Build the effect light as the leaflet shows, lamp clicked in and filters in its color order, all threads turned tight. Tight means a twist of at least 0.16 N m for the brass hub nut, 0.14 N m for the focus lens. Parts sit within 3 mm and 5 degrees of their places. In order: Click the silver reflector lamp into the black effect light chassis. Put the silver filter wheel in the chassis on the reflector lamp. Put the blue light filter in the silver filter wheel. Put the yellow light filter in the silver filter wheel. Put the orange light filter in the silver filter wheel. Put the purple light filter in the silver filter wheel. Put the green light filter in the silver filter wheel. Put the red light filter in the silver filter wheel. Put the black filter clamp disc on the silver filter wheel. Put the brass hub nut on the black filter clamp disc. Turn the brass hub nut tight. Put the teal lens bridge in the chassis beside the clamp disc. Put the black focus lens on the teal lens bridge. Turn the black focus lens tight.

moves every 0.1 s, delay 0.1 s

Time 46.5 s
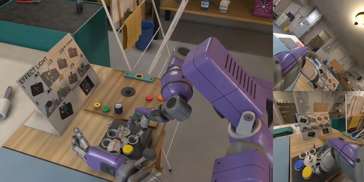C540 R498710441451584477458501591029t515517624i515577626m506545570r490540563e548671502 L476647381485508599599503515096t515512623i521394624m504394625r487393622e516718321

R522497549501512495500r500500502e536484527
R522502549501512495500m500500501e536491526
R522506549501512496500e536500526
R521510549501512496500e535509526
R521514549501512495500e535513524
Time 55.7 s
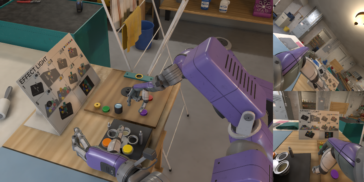C540 R500719482466587464425498566029t515516624i515577625m507543574r490540566e592679529 L476647381485508599599504515096t515512623i521394624m504394625r487393622e516718321

R525527541495503502500
R524526540496503502500
R523524536497503502500
R518519529497502502500
R511512517
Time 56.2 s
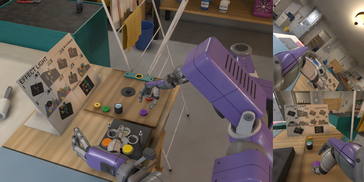C540 R512731502461583460428500570029t515516624i515577625m507543574r490540566e618687531 L476647381485508599599504515096t515512623i521394624m504394625r487393622e516718321

hold
R500500501
hold
hold
R496507496
R492515492500501500500
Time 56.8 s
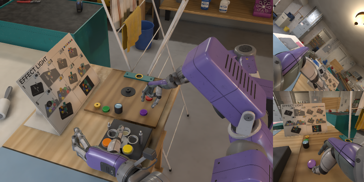C540 R514733505460582459429500570029t515516624i515577625m507543574r490540566e623688530 L476647381485508599599504515096t515512623i521394624m504394625r487393622e516718320

R491518490
R492515492t500503500i500497500
R493513493t500509500i500491500
R494512494t500503500i500496500
Rt501507499i501493499m500500499r500500499
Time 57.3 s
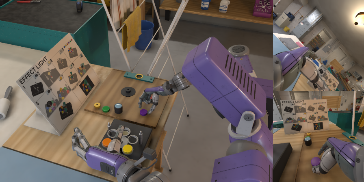C540 R510741501460582459429500571025t515519624i515574626m507543574r490540566e616690531 L476647381485508599599504515096t515512623i521394624m504394625r487393622e516718320

R499503499t500501500i500497500m499500500r500500501
Rt500504500i500495500r500500501
Rt500503499i500496499r499500500
Rt501511498i502489497m500500498r500500497
Rt502518495i503482494m501500497
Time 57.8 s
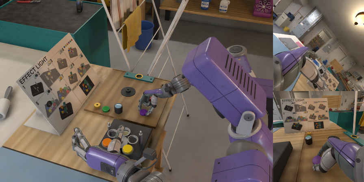C540 R509742500460582459429500571018t515523624i515569626m506543574r490540567e614690531 L476647381485508599599504515096t515512623i521394624m504394625r487393622e516718320

Rt501519495r500500497
Rt501520495i502482495m500500497r500500497
Rm500500497r500500497
Rt502519495m500500497r500500497
R500498500m500500497r500501497
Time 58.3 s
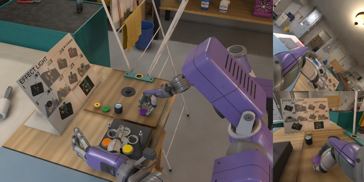C540 R509742500460582459429500571016t515524624i516568625m506543569r490540561e614690531 L476647381485508599599504515096t515512623i521394624m504394625r487393622e516718320

R500486498500499500500
R498472492m500500497r500501497
R495466478501496500500e489490501
R492468462501493499500e477488502
R489472453501492499500m500501498r500501499e467488501
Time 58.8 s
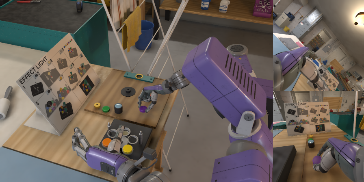C540 R508733496461582459427500569016t515525624i515568625m506543565r490541557e613688531 L476647381485508599599504515096t515512623i521394624m504394625r487393622e516718321

R489474449501491499500e463488500
R489474449501491499500e460486497
R489474449500491499500e458483493
R489474448500491500500e455482489
R489475449501491500500e456480486
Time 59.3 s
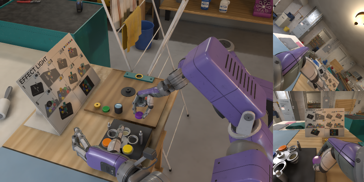C540 R503720471469583455418500557016t515525624i515568625m506544563r490542556e594681530 L476647381485508599599504515096t515512623i521394624m504394625r487393622e516718320

R489477449501491499500
R489482452501492499500
R490495457500492500500
R493511467500494500500
R496521481e482506491
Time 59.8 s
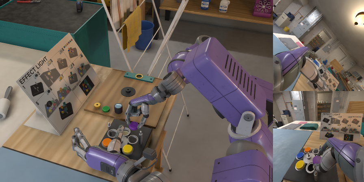C540 R497710446476585452410500544016t515525624i515568625m506544563r490542556e572673522 L476647381485508599599504515096t515512623i521394624m504394625r487393622e516718320

R498523493500499500500
R500516499
hold
hold
hold
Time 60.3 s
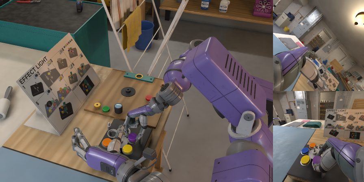C540 R496719441478585451409500542016t515525624i515568625m506544563r490542556e567676520 L476647381485508599599504515096t515512623i521394624m504394625r487393622e516718321

R500502500
R500505500
R500506500
R500506499
hold
